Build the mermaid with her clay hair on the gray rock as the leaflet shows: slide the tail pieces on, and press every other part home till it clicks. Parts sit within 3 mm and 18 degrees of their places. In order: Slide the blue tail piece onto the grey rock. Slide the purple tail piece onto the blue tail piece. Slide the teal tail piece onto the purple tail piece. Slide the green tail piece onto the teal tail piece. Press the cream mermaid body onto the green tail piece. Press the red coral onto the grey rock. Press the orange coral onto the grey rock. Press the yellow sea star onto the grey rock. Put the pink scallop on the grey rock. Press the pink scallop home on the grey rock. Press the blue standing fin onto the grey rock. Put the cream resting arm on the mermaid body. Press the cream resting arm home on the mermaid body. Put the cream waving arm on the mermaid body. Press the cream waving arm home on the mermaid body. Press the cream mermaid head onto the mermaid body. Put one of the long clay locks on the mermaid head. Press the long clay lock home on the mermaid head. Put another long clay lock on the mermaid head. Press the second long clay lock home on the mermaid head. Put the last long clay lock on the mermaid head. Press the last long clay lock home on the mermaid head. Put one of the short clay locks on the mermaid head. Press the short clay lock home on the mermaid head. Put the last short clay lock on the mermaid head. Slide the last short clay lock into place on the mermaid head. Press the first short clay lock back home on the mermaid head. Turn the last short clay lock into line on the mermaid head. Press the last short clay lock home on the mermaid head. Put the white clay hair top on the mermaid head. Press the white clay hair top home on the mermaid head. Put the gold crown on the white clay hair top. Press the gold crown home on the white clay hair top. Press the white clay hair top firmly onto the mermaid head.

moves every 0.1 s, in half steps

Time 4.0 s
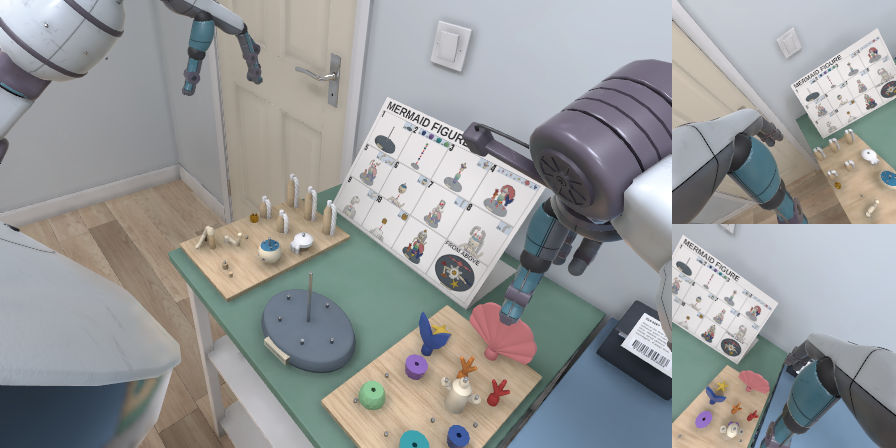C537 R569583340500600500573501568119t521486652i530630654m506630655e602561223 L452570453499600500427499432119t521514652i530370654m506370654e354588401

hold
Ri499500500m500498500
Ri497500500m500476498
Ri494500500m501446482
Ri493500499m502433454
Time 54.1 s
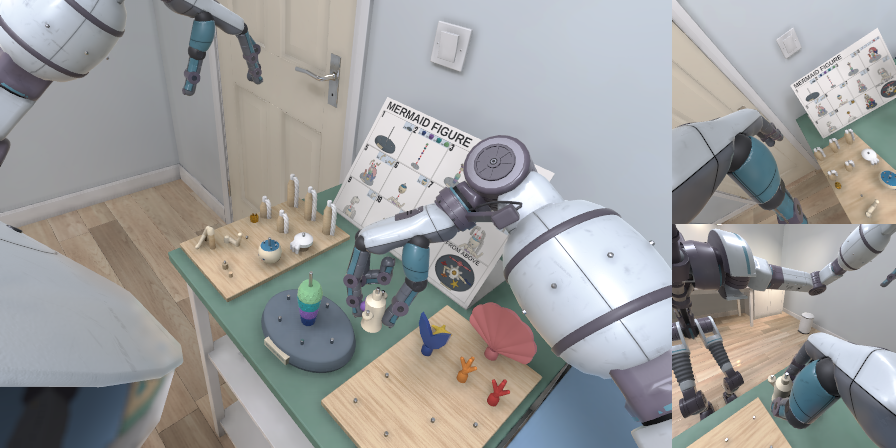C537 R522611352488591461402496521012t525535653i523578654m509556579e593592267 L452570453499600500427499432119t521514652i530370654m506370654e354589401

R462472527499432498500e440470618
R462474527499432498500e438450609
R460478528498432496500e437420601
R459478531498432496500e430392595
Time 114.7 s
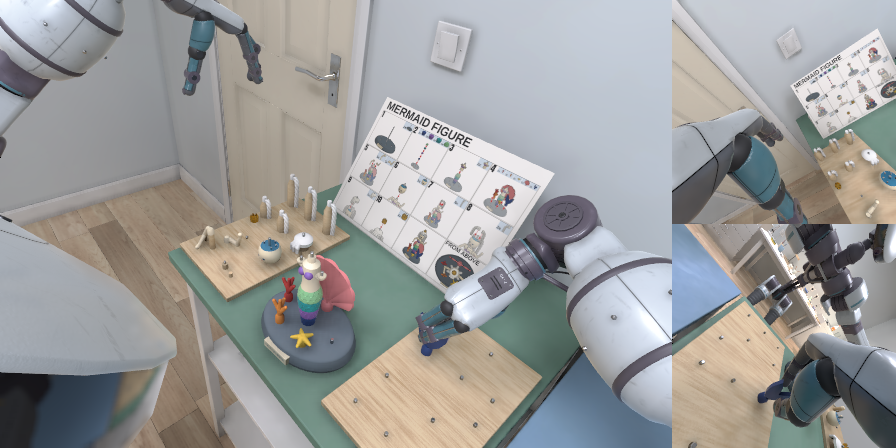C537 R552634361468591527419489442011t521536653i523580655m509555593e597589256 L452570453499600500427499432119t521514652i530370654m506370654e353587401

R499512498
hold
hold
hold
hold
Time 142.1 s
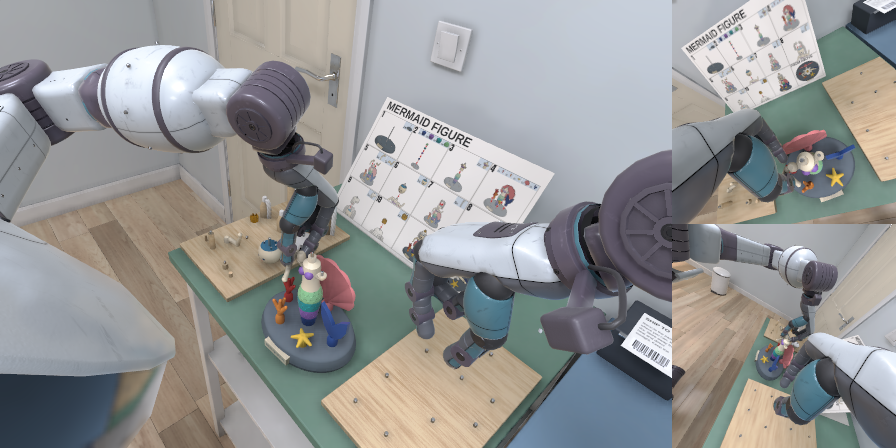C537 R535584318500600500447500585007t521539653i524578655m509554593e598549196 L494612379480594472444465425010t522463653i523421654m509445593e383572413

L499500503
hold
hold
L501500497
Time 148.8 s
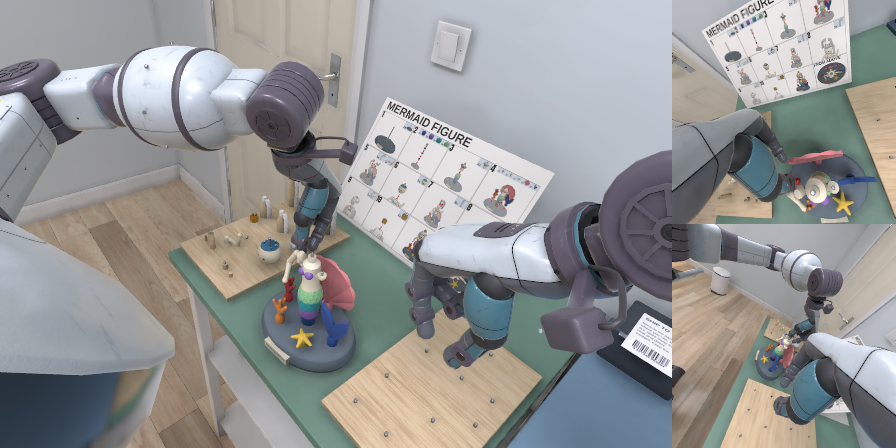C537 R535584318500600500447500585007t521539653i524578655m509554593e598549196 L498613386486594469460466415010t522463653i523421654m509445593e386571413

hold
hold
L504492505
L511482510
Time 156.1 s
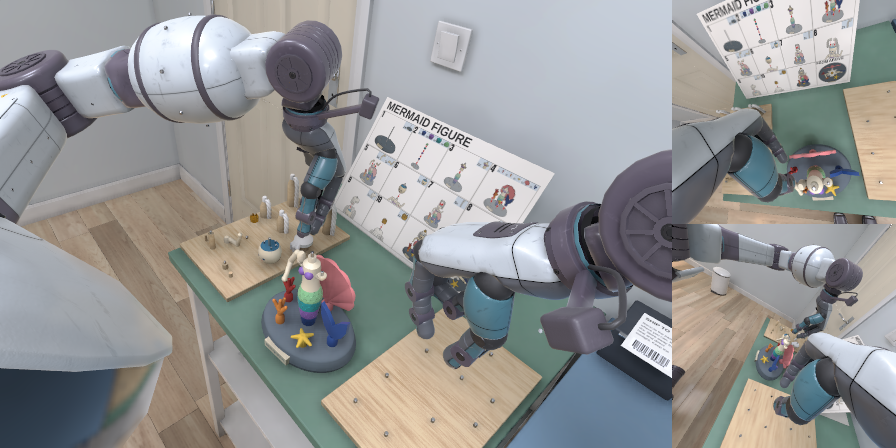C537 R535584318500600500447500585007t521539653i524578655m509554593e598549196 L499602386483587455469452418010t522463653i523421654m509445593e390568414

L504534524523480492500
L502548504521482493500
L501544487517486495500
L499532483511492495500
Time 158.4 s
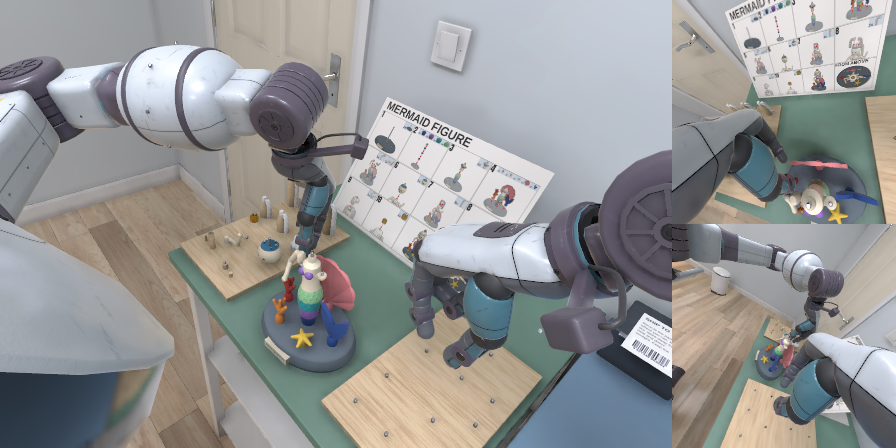C537 R535584318500600500447500585007t521539653i524578655m509554593e598549196 L498613386493594466478465409010t522463653i523421654m509445593e387571414

L497500499
L498500501
L496500502
hold
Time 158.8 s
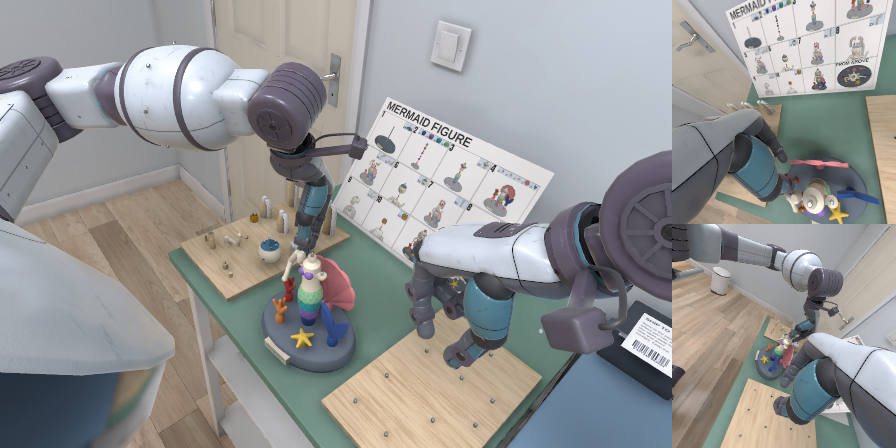C537 R535584318500600500447500585007t521539653i524578655m509554593e598549196 L497613386493594466478465409010t522463653i523421654m509445593e386571414

L497500499
L497500499
L496500500
hold
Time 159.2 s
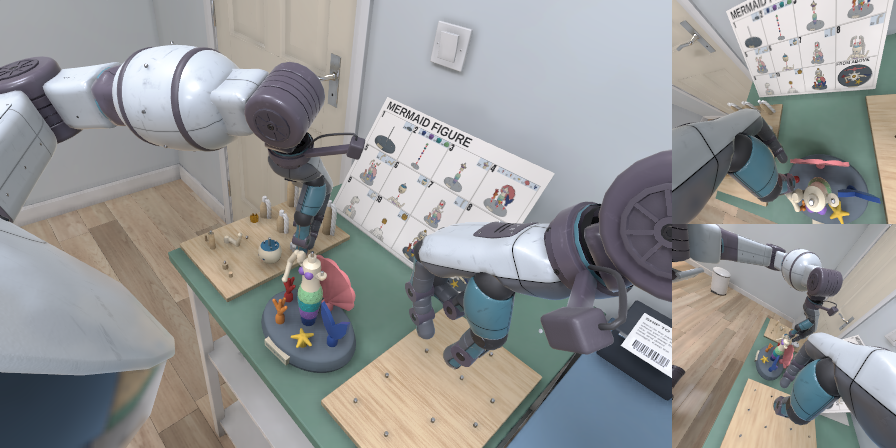C537 R535584318500600500447500585007t521539653i524578655m509554593e598549196 L497613386493594466478465409010t522463653i523421654m509445593e386571413

hold
hold
L502500499
L504500500
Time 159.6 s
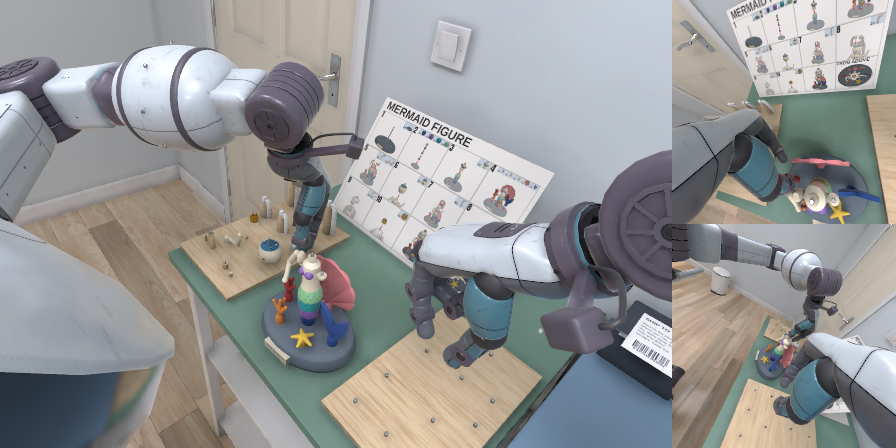C537 R535584318500600500447500585007t521539653i524578655m509554593e598549196 L497613386493594466478465409010t522463653i523421654m509445593e386571413

hold
hold
hold
L502492506
L505484511496500502500
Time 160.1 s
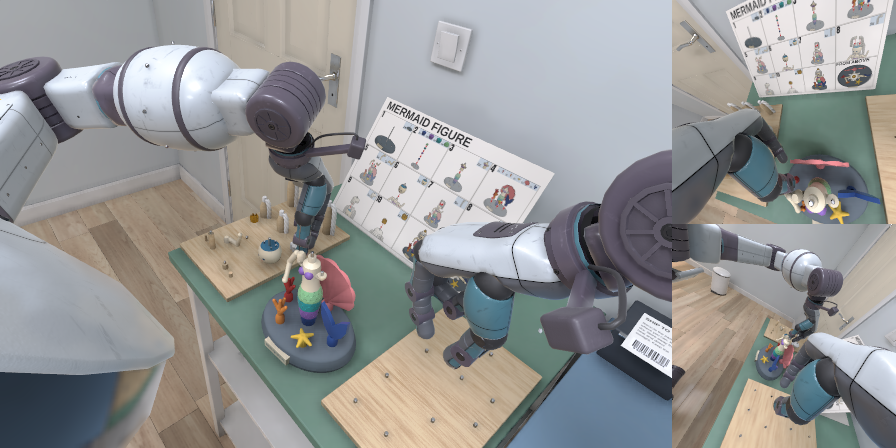C537 R535584318500600500447500585007t521539653i524578655m509554593e598549196 L497613387493594466478465409010t522463653i523421654m509445593e386571414

L510476518490500502500
L511472515485500504500
L507472497479500507500
L504478474476500506500
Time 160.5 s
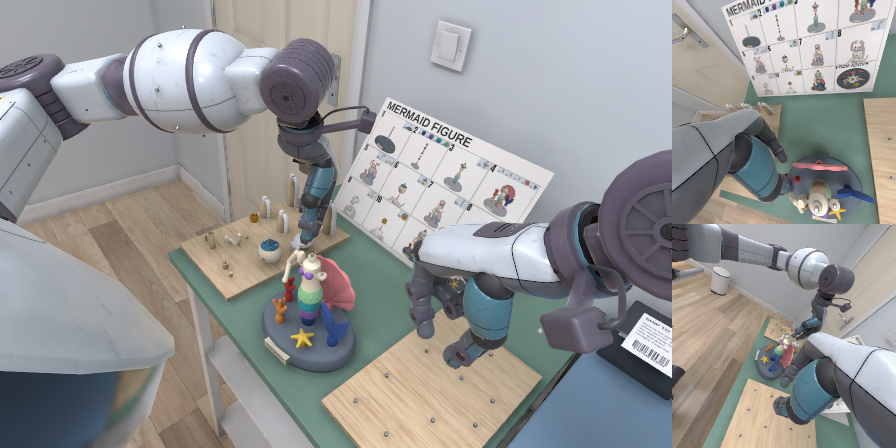C537 R535584318500600500447500585007t521539653i524578655m509554593e598549196 L499607388490590457480456413010t522463653i523421654m509445593e389569414

L499488463478500505500
L491498465485500504500
L491504473491500504500
L494504485
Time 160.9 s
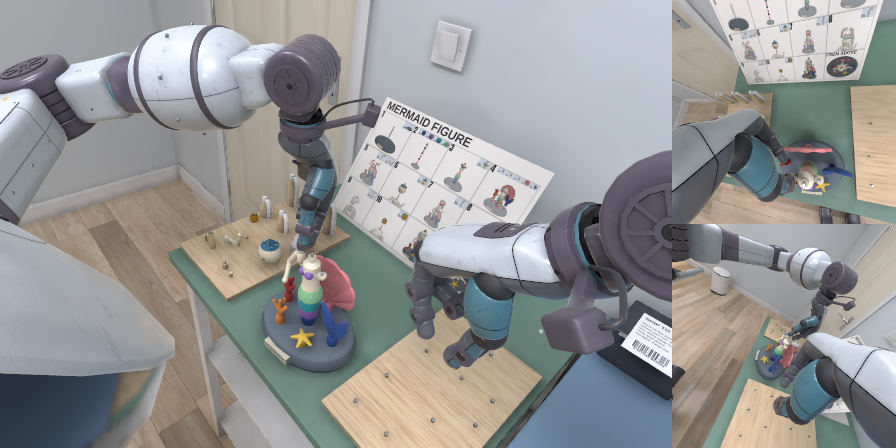C537 R535584318500600500447500585007t521539653i524578655m509554593e598549196 L498606381487584447481445418010t522463653i523421654m509445593e390570414

L497502493498500501500
hold
hold
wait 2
L501502502
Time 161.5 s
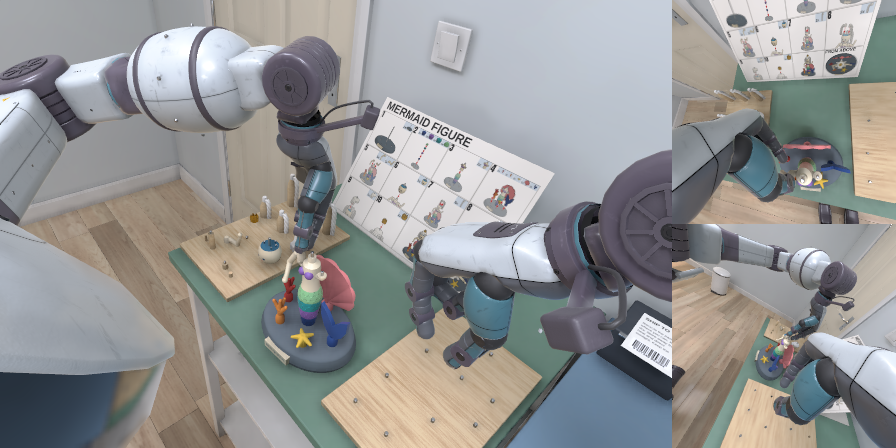C537 R535584318500600500447500585007t521539653i524578655m509554593e598549196 L497606380487583446482445419010t522463653i523421654m509445593e390570414

L502506504
L502508504
L501510502
L500510500
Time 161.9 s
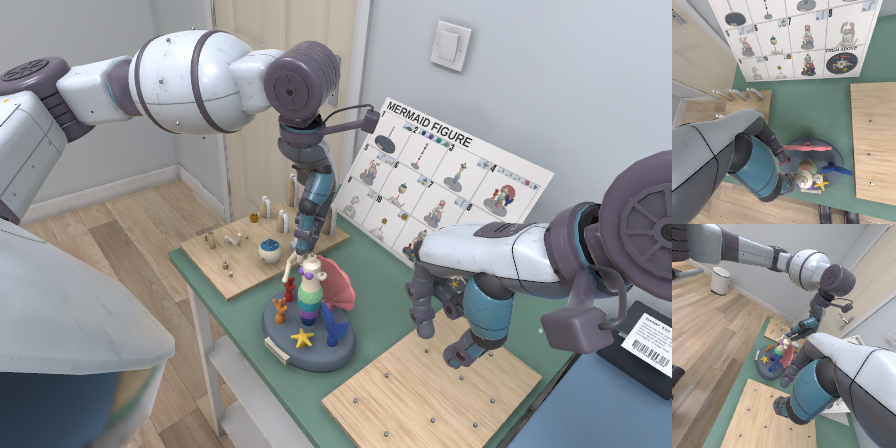C537 R535584318500600500447500585007t521539653i524578655m509554593e598549196 L498608380487583446482445419010t522463653i523421654m509445593e390571414

L500510500
L500510500t499499500e497496499
L500512500
L499514498
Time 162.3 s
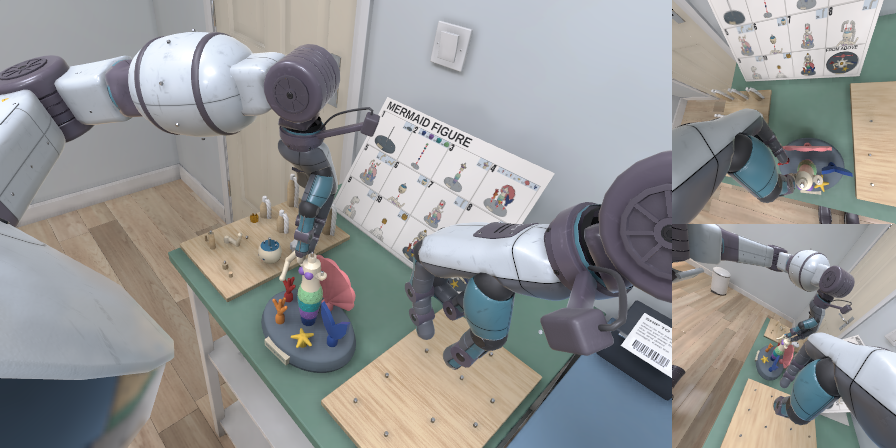C537 R535584318500600500447500585007t521539653i524578655m509554593e598549196 L498609380487583446482444419012t521465654i523421654m509445593e390570414

L497518499
L497520499500500500500t500496499
L497524499
L498528496t500494499
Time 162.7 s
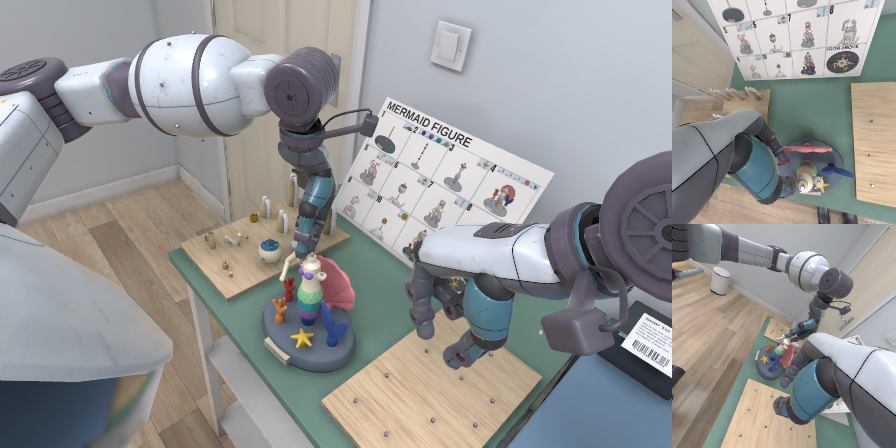C537 R535584318500600500447500585007t521539653i524578655m509554593e598549196 L498610381488583445482444419015t522468653i523421654m509445593e389571414

L498530496t500492499
L501500502500500500500t500490499
Lt500488499
Lt500489499
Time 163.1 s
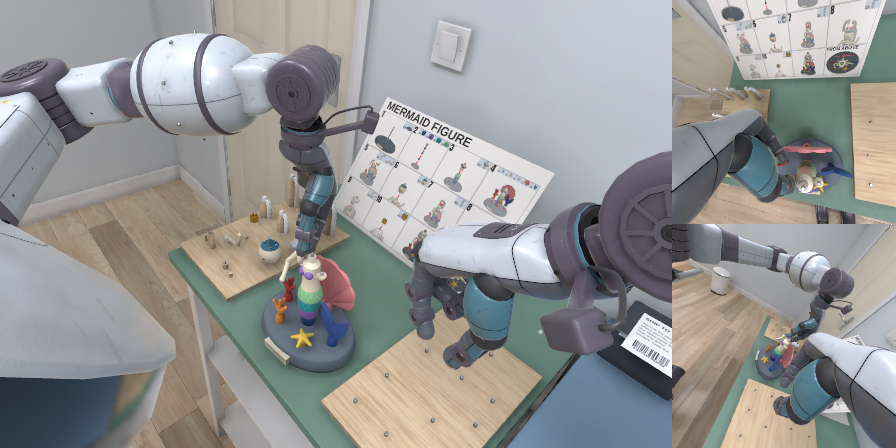C537 R535584318500600500447500585007t521539653i524578655m509554593e598549196 L498609381488582444482443420012t521465654i523421654m509445593e389571414

Lt500491499
hold
Lt500491498
L500506500t500493498i500499500
L497496499
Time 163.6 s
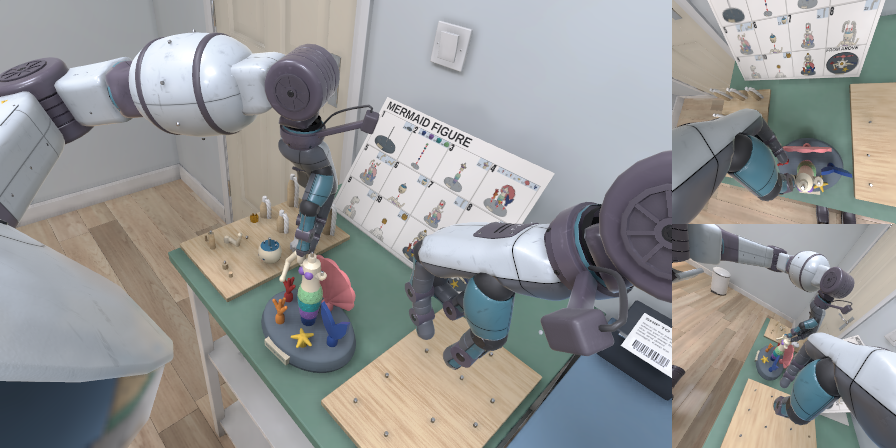C537 R535584318500600500447500585007t521539653i524578655m509554593e598549196 L498609381488582444482443420010t521463654i523421654m509445593e389571414

L497486499
L496484502t500495498
L492486508502502499500t500502500
L476490521506506498500t500506501
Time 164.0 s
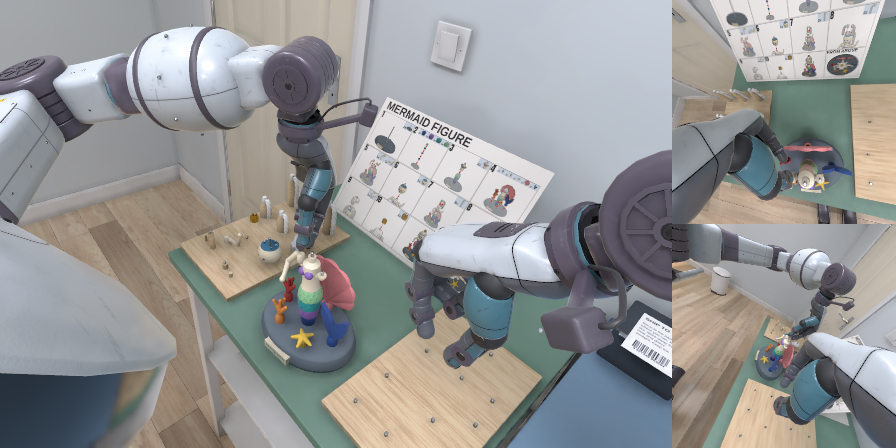C537 R535584318500600500447500585007t521539653i524578655m509554593e598549196 L497606382488583445481444419004t521457652i523420654m509445593e388570414

L458496538510512493500t500507501
L440508552516518487500t500505501
L428522559523526482500e381516462
L424532561526532476500e363514446
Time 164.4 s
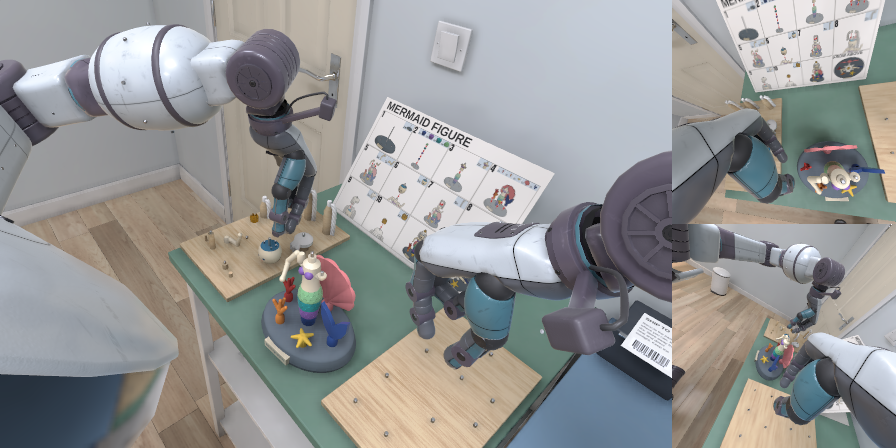C537 R535584318500600500447500585007t521539653i524578655m509554593e598549196 L486608392488589456466455417011t521464653i523420654m509445593e371573409

L426540560527534471500
L427544562525536467500
L427550564524538466500
L433554566522538465500
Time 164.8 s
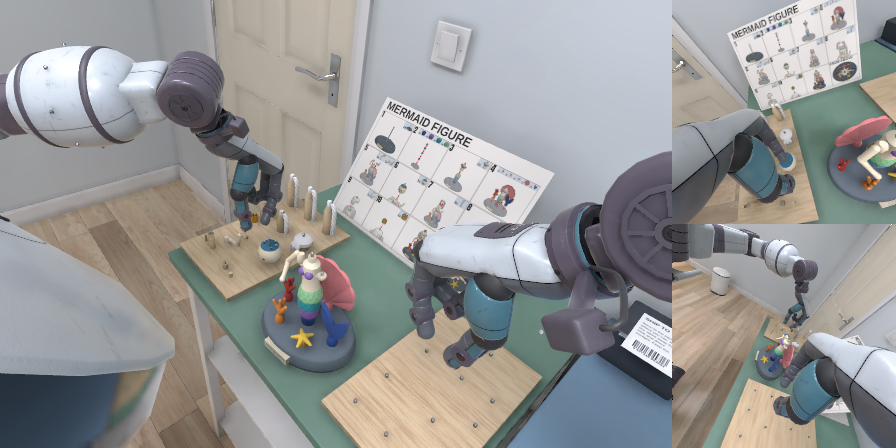C537 R535584318500600500447500585007t521539653i524578655m509554593e598549196 L472617406499597474438480424011t521464653i523420654m509445593e341576393

L438558564517534464500
L449564563514530466500e411502414
L461566556509524470500e443504439
L475562543506516478500
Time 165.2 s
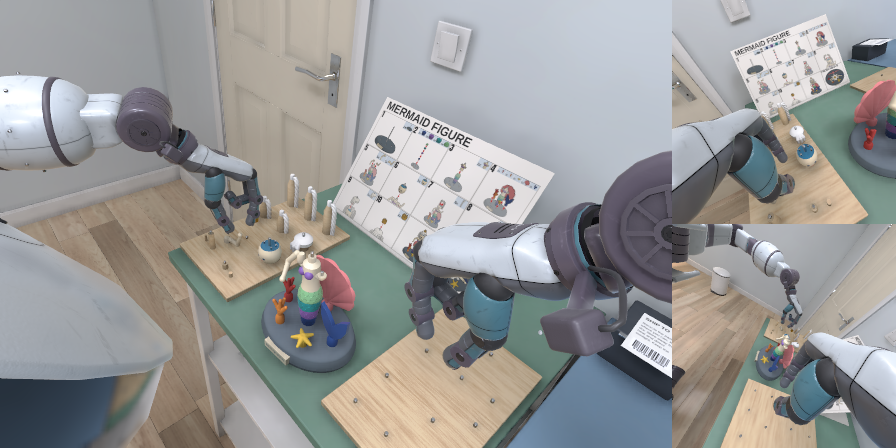C537 R535584318500600500447500585007t521539653i524578655m509554593e598549196 L461629419516597482420502440011t521464653i523420654m509445593e323577377

L486552528503510486500
L493536514501504493500
L498520505
L501508502
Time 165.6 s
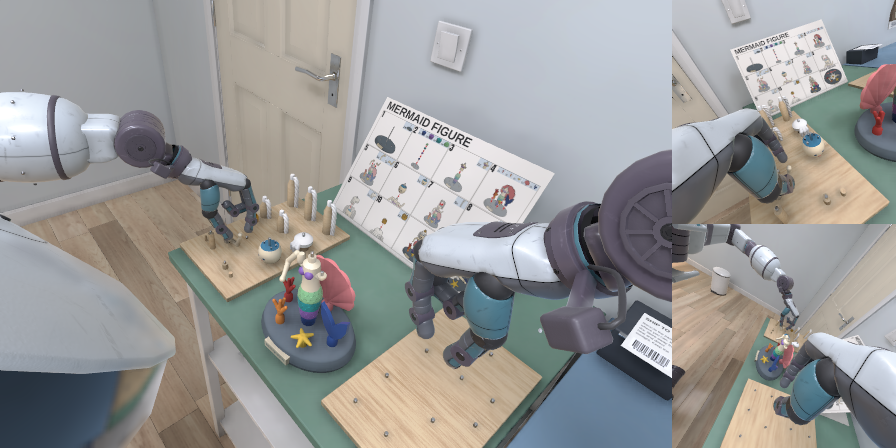C537 R535584318500600500447500585007t521539653i524578655m509554593e598549196 L460637423522596483418508443011t521464653i523420654m509445593e321577374

L501504502
hold
hold
hold
L502508499500504500500
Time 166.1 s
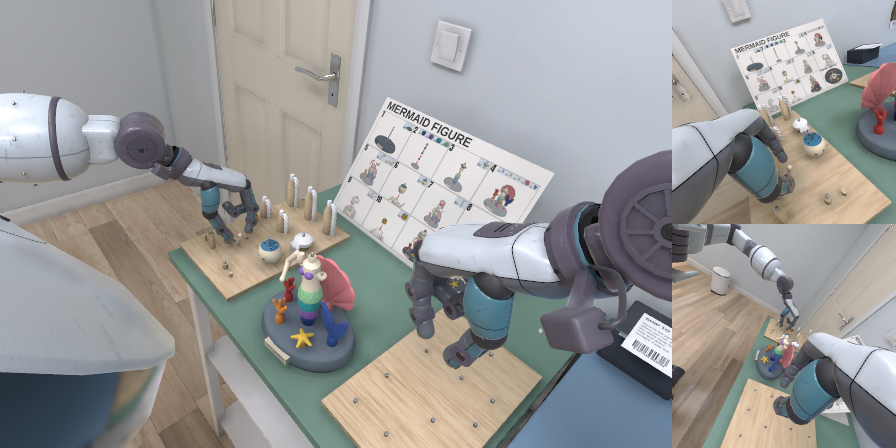C537 R535584318500600500447500585007t521539653i524578655m509554593e598549196 L460638423522596483418508443011t521464653i523420654m509445593e321577375

L502516499498506501500
L500520500
L500518500
hold
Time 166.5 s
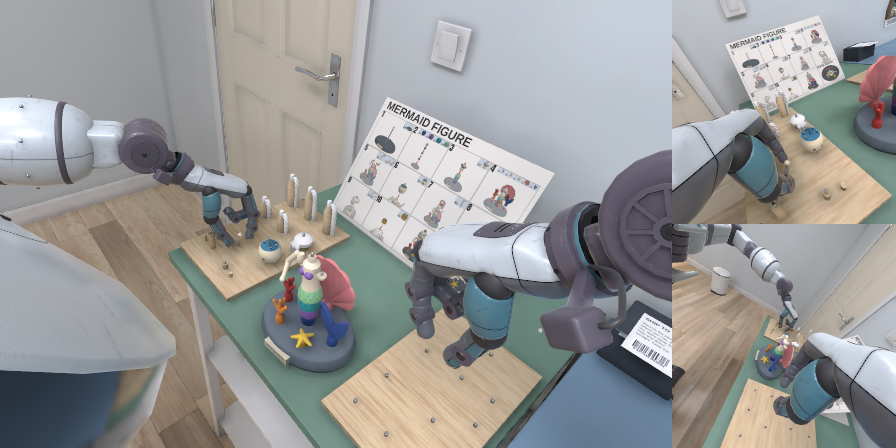C537 R535584318500600500447500585007t521539653i524578655m509554593e598549196 L460642423521596482417508445011t521464653i523420654m509445593e322577375

hold
L500500500
hold
Lt500498500
Lt500495500i500503500
hold
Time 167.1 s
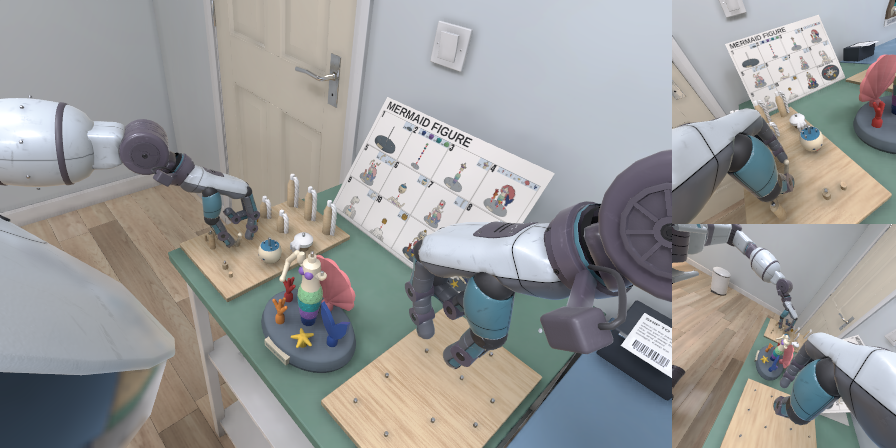C537 R535584318500600500447500585007t521539653i524578655m509554593e598549196 L460642423521596482417508445008t521461653i523421655m509445593e322577376

Lt500495500i500503500
Lt500496500i500504500
Lt500496500
Lt500496500i500504500
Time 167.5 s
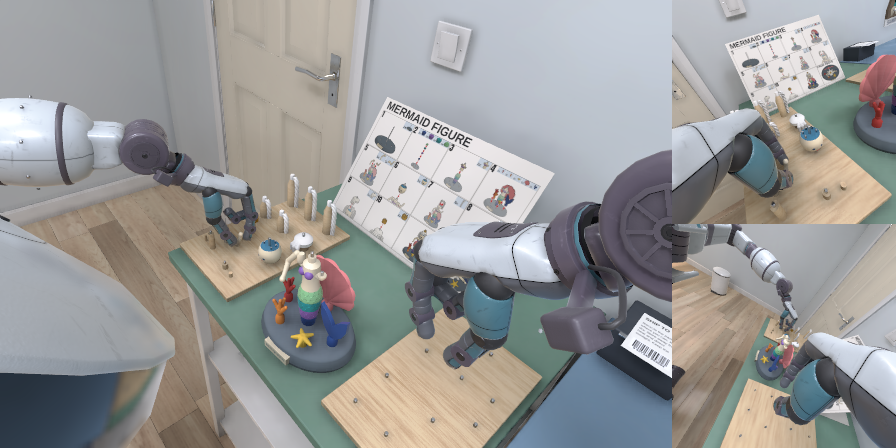C537 R535584318500600500447500585007t521539653i524578655m509554593e598549196 L460642423521596482417508445001t521456653i524425655m509445593e322577376

Lt500496500i500504500
Lt500496500i500504500
Lt500501500i501504500
Lt500497499i500503499m500500499
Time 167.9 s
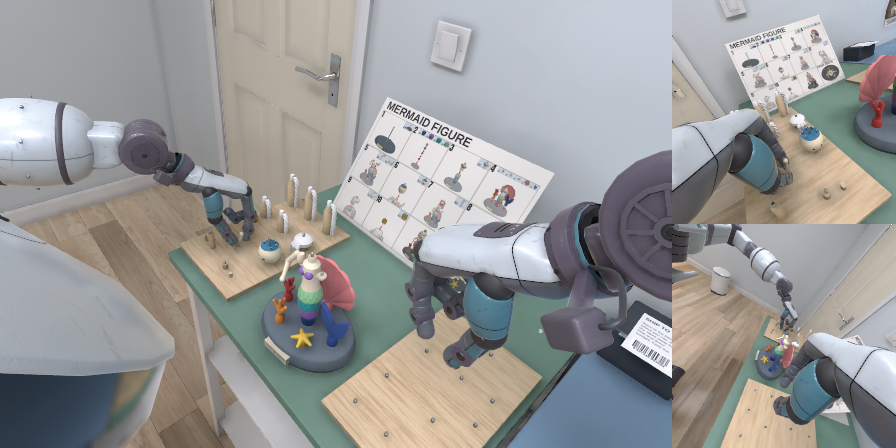C537 R535584318500600500447500585007t521539653i524578655m509554593e598549196 L460642423521596482417508445000t521455654i524429655m509445593e322577376

Lt501493498i501506498m500500496
L500498500t501488496i501508497
L502488499m500500496
L505474496i502508497m500500496
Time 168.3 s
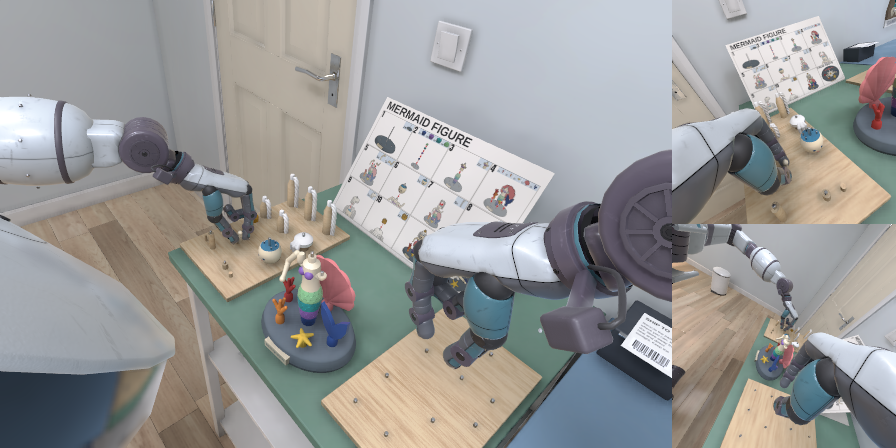C537 R535584318500600500447500585007t521539653i524578655m509554593e598549196 L460640423521596482417508445000t520452652i524430654m509445589e322577376

L516462487500502500500m500500496
L530454474t503491497m500500496
L543444464501504502500t503491498m500500496
L553434456501508502500
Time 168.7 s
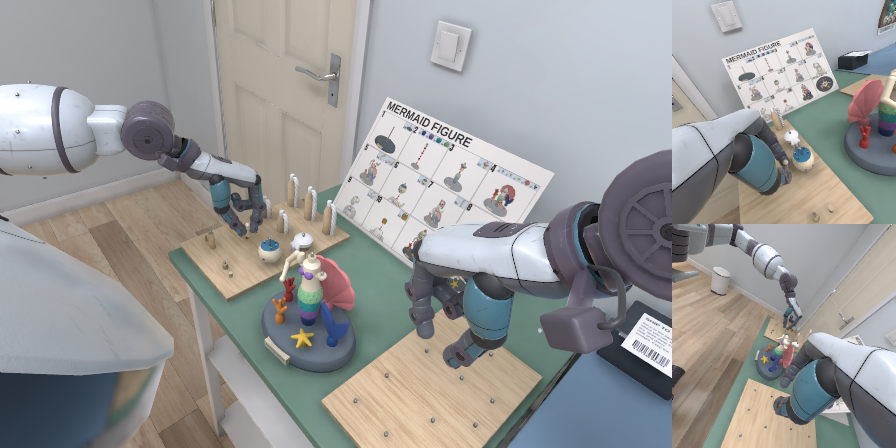C537 R535584318500600500447500585007t521539653i524578655m509554593e598549196 L467630417520596482415508447000t520452653i525430654m509445583e324576378

L557428449501512502500i500508498m500500496
L558426447501512502500
L559428446501514502500t503491497m500500497
L561430443501514502500
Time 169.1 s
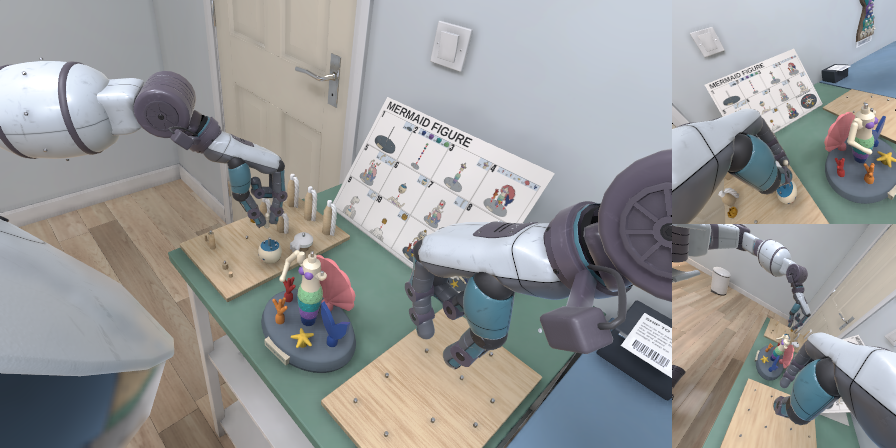C537 R535584318500600500447500585007t521539653i524578655m509554593e598549196 L479614406517597481411507455000t520452653i524430655m509445580e332577386

L562434443500514500500
L564436442501516502500
L565440439501516502500
Re500502500 L566442437501516502500e577484552
